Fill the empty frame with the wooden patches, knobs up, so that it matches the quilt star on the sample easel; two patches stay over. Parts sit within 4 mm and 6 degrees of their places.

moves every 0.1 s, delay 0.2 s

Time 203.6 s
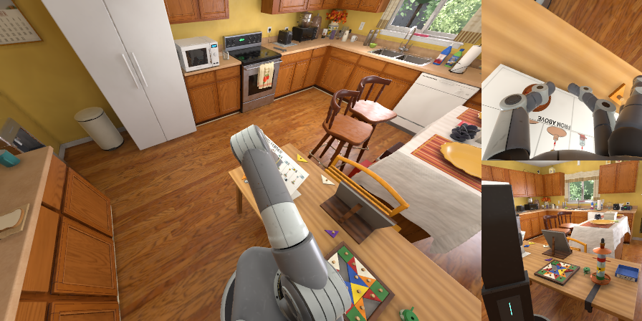C548 R538733395495600503417494555023t500476676i530625657m500522678r470625657e505588342

R461501552501514500500
R464504547501513500500
R471509539501510501500
R481511527501507501500
R490509515502504501500
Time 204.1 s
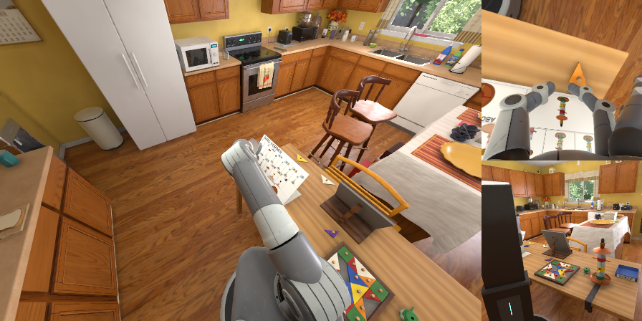C548 R514734426497600504434495575023t500476676i530625657m500522678r470625657e498608345

R496506506502502501500
hold
hold
hold
hold
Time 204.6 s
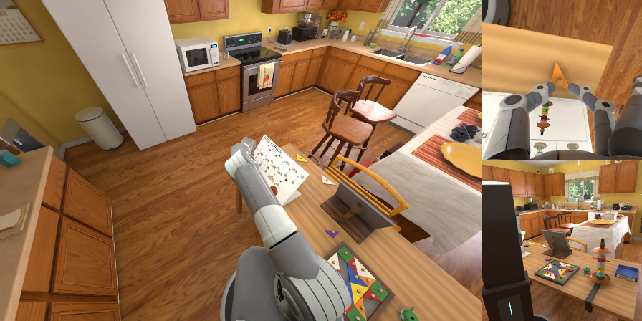C548 R508738434497600505440494580023t500476676i530625657m500522678r470625657e500617347

hold
hold
R501500501
hold
R501500500
hold
